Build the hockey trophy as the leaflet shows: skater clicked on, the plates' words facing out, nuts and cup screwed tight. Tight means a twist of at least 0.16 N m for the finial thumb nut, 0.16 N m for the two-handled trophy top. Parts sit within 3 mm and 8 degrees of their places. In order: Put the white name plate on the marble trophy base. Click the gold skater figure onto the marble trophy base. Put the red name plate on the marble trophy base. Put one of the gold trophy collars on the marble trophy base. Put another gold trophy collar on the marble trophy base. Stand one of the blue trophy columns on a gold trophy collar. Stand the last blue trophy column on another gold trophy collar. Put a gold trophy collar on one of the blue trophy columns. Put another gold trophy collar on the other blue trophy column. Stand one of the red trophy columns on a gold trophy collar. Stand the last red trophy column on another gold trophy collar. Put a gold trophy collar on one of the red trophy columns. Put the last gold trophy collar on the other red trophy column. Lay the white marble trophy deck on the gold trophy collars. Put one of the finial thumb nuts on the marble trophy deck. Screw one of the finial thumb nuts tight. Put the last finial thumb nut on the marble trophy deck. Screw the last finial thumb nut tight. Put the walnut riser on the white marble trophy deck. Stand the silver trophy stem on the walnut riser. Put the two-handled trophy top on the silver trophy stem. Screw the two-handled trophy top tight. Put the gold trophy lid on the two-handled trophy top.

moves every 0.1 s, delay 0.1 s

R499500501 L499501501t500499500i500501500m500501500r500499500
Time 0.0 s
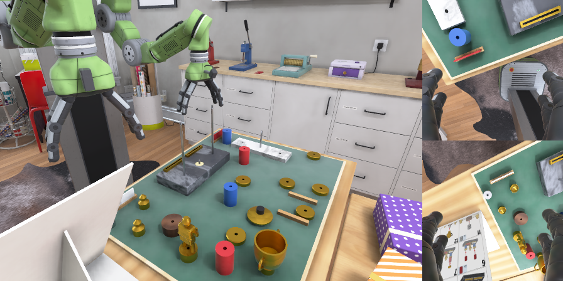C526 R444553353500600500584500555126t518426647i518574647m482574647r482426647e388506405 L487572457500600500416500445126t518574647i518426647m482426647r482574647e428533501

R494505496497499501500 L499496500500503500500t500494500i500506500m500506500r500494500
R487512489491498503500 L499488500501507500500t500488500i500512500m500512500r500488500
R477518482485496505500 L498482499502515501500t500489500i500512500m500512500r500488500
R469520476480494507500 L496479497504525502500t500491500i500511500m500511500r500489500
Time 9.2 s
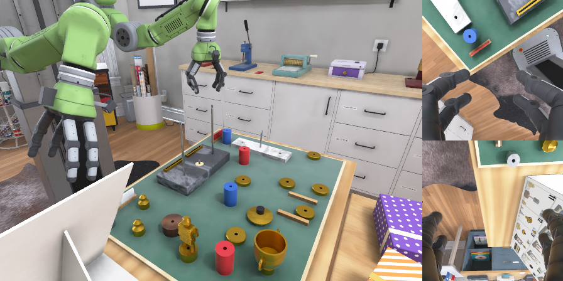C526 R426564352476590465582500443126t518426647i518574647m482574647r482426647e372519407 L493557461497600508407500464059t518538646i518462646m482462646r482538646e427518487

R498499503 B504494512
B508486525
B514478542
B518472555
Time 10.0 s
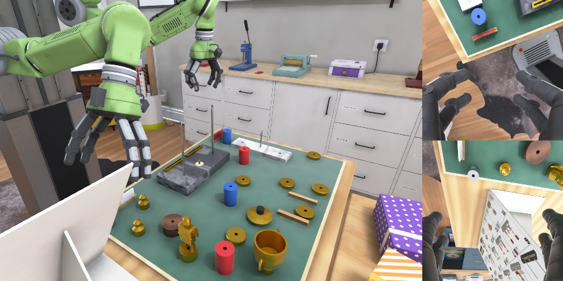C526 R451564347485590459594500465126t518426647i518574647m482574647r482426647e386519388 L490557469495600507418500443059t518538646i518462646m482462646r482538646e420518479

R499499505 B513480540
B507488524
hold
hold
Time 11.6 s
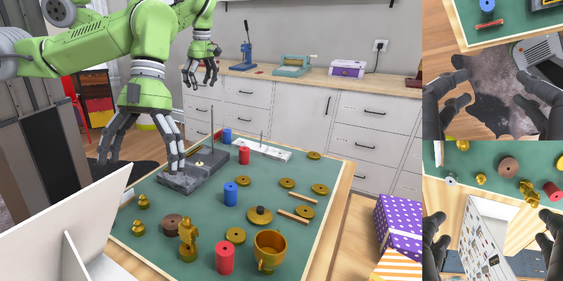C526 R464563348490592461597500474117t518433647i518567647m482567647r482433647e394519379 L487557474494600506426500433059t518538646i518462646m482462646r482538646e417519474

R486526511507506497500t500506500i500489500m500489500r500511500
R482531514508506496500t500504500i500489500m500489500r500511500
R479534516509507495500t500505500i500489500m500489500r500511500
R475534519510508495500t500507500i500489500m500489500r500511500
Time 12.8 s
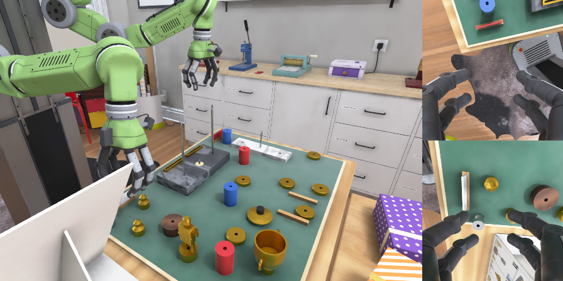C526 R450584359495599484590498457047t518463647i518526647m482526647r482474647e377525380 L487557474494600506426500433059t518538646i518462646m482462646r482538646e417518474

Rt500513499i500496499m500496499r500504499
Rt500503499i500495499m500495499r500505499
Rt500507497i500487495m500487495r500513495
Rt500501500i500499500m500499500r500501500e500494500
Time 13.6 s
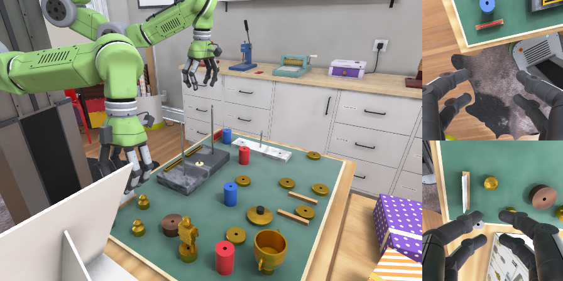C526 R450582360495599485590498456021t518480646i518516646m482517646r482483646e377523380 L487557474494600506426500433059t518538646i518462646m482462646r482538646e417518474

R486523513507506496500t500502500m500501500r500499500
R474524516507507495500
R499501500500500500500
hold
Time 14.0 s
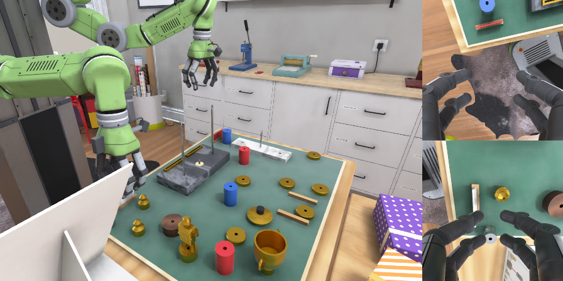C526 R445590365500600494585497448020t518482646i518518646m482518646r482483646e369524382 L487557474494600506426500433059t518538646i518462646m482462646r482538646e417518474

hold
hold
hold
R499499500
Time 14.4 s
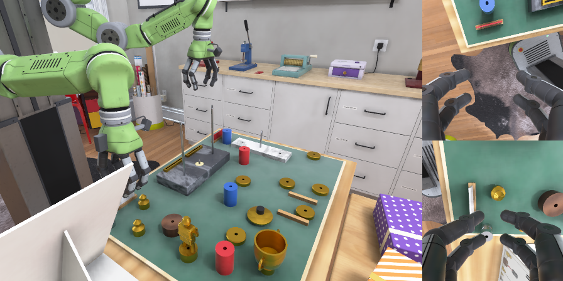C526 R448587363498600491587497451020t518482646i518518646m482518646r482482646e373523381 L487557474494600506426500433059t518538646i518462646m482462646r482538646e417518474

R499495501
R498492502501501499500e499500500
R497500504502502498500e495506501 Le500498500
R494510507503503498500
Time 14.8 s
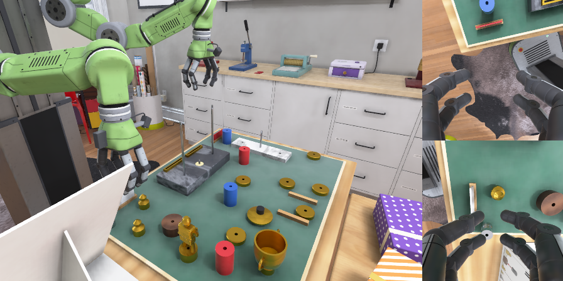C526 R448585364499600492587497450020t518482646i518518646m482518646r482482646e373523381 L487557474494600506426500433059t518538646i518462646m482462646r482538646e417518474

R484516508504504497500
R499501500500500500500
hold
hold
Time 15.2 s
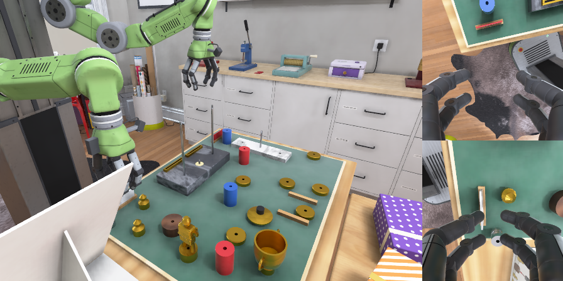C526 R446588365501600495585497448020t518482646i518518646m482518646r482482646e369525382 L487557474494600506426500433059t518538646i518462646m482462646r482538646e417518474

hold
hold
R499500500e500494500
R498498499e499493500
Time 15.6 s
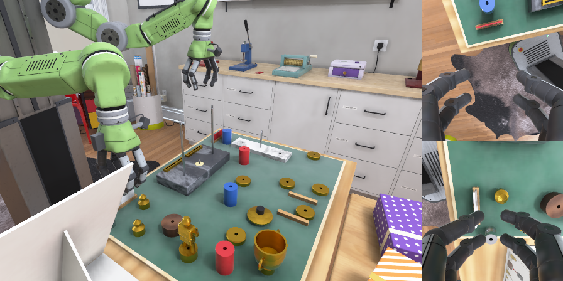C526 R447587365500600494586497448020t518482646i518518646m482518646r482482646e371525381 L487557474494600506426500433059t518538646i518462646m482462646r482538646e417518474

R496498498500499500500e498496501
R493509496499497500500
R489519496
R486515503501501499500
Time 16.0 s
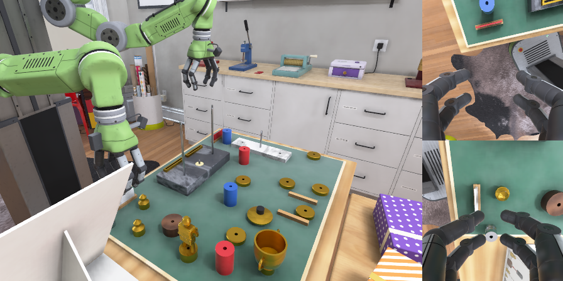C526 R446588364500600494587497450020t518482646i518518646m482518646r482482646e370524382 L487557474494600506426500433059t518538646i518462646m482462646r482538646e417518474

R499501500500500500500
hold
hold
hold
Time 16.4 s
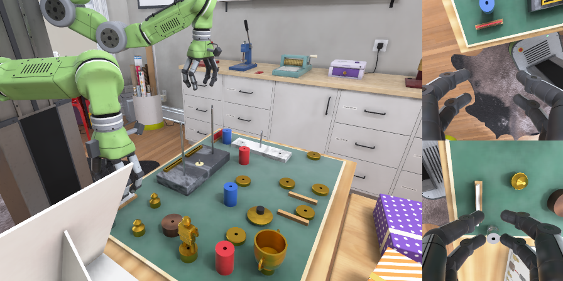C526 R444590364500600493587497451020t518482646i518518646m482518646r482482646e369524382 L487557474495600506426500433059t518538646i518462646m482462646r482538646e417518474

hold
hold
B495501500
B483504500
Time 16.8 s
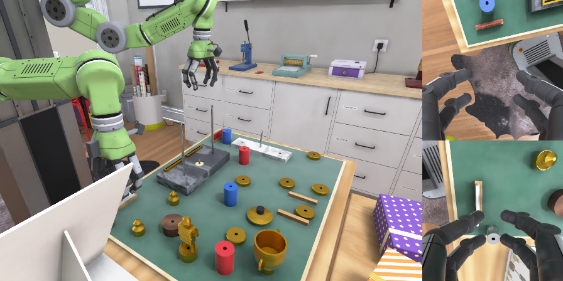C526 R444590364500600493587497451020t518482646i518518646m482518646r482482646e369524382 L487557474494600506426500433059t518538646i518462646m482462646r482538646e417518474

B472507500
B468508500
B475506500
hold
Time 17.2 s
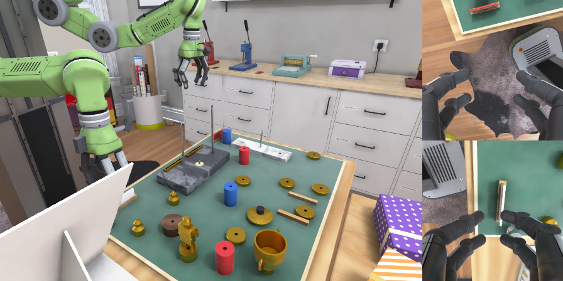C526 R433590370500600493587497451020t518482646i518518646m482518646r482482646e359524387 L476556480495600506426500433059t518538646i518462646m482462646r482538646e408518479

hold
hold
hold
hold
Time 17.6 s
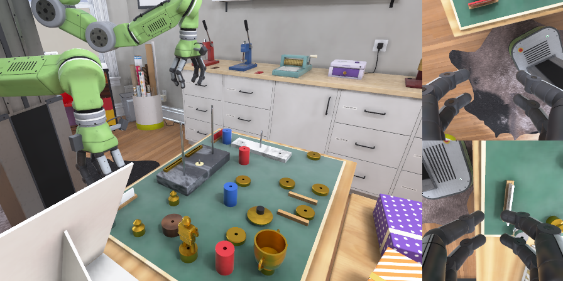C526 R434591370500600493587497451020t518482646i518518646m482518646r482482646e358525389 L477557480494600506426500433059t518538646i518462646m482462646r482538646e406518481

hold
hold
hold
hold
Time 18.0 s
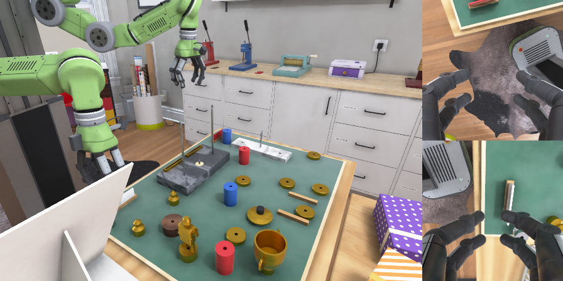C526 R432590371500600493587496451020t518482646i518518646m482518646r482482646e357524389 L475556481495600506426500433059t518538646i518462646m482462646r482538646e406518481

hold
R507503496501502500500
R511504494502503499500
R511506494503503498500
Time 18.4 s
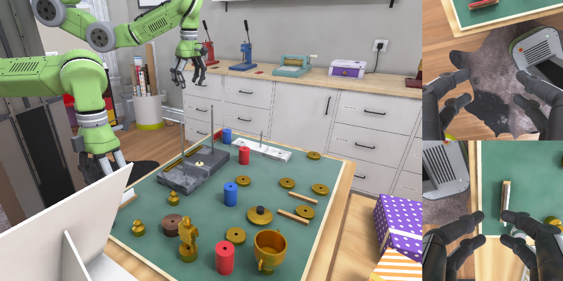C526 R435591369500600494586497449020t518482646i518518646m482518646r482482646e358525388 L476557481494600506426500433059t518538646i518462646m482462646r482538646e406518481

R510508495502503498500
R509510495502503498500
R508510495502503498500
R504507497 L499501500
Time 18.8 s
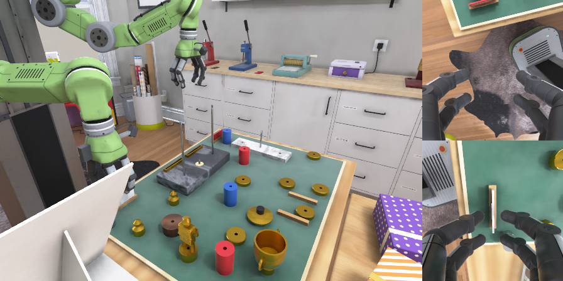C526 R440594367502600498583497445020t518482646i518518646m482518646r482482646e364526388 L476557481495600506426500433059t518538646i518462646m482462646r482538646e406518481

hold
hold
hold
hold
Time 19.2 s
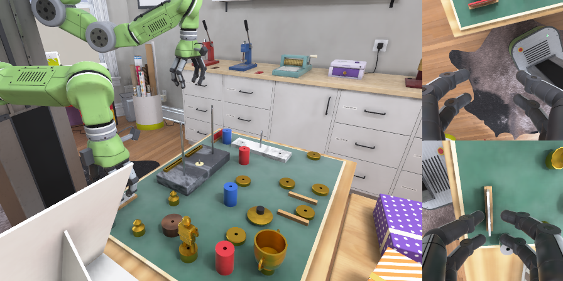C526 R441595367503600499583497444020t518482646i518518646m482518646r482482646e365527387 L476557481494600506426500433059t518538646i518462646m482462646r482538646e406518481

hold
R498505502t500504500i500496500m500496500r500504500
R497510503499500500500
R497513502t500504500i500496500m500496500r500504500
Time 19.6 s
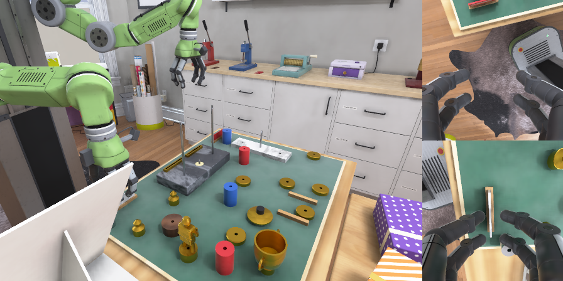C526 R440597367503600498583497444017t518484646i518517646m482516646r482484646e364527387 L476557481494600506426500433059t518538646i518462646m482462646r482538646e406518481

R499512501t500504500i500496500m500496500r500504500
R499508500t500504500i500496500m500496500r500504500
Rt500504500i500496500m500496500r500504500
Rt500504500i500495500m500495500r500505500
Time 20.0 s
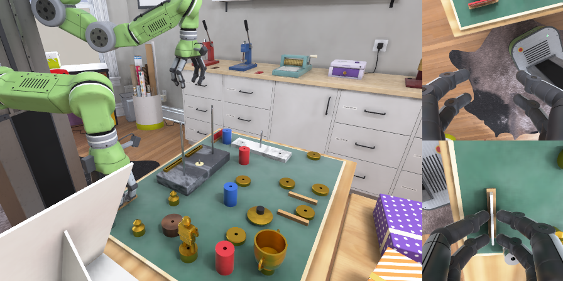C526 R440600368503600498583497444007t518489646i518512646m482512646r482489646e364528387 L476557481494600506426500433059t518538646i518462646m482462646r482538646e406518481

Rt500504500i500495500m500495500r500505500
Rt500504500i500495500m500495500r500505500
R499499500t500501500i500499500m500499500r500501500
R499492500t500505497i500492496m500492496r500508496
